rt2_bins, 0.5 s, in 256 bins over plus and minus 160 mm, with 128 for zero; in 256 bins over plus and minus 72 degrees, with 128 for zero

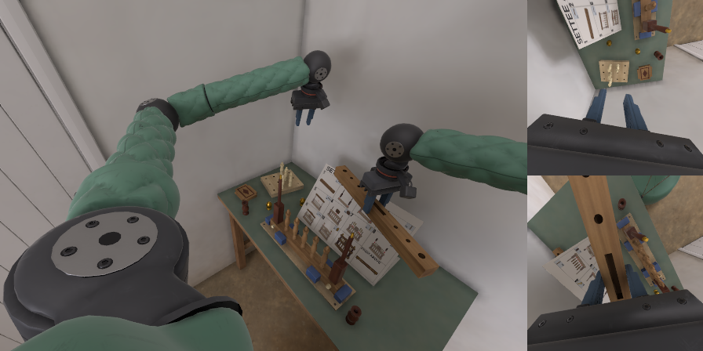R 647 183 376, 0 -1 -100, -88 47 0, 36. L 752 547 484, 14 23 -96, -85 53 0, 32. Base. Camera 124 71 833, 52 59 -62, 74 -67 0

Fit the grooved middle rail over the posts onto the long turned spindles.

0 97 220 128 128 128 157 255 128 128 128 128 128 128 182 128 128 128
